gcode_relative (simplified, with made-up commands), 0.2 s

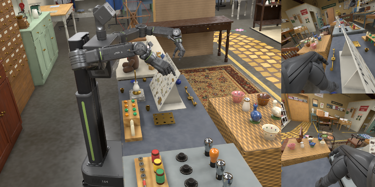R 502 -359 399, 21 44 -87, 90 -44 0, 53, tips 12 -5 104, 12 84 105, 5 37 62, -8 34 55, -18 33 50. L 518 316 230, -32 -33 -89, -70 71 -1, 39, tips 13 -4 104, 13 -74 105, 5 -37 62, -8 -34 56, -18 -33 50. Base. Camera 621 -1660 961, -18 87 -46, 98 17 -7

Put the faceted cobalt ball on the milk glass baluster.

T1 G91 G1 X0.0 Y0.0 Z0.0 A0.0 B0.0 C0.0 S52.7
T2 G91 G1 X5.9 Y7.7 Z-45.5 A0.0 B0.0 C0.0 S38.6
